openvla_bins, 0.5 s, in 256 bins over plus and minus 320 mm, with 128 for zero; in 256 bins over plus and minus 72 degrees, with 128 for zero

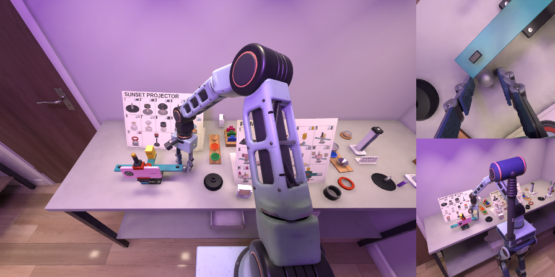R -113 129 786, -9 79 60, -87 -36 34, 44. Base. Head 0 46. Camera 695, 0 -70 -72

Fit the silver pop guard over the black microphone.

128 131 131 128 128 128 81 128 128 128 128 128
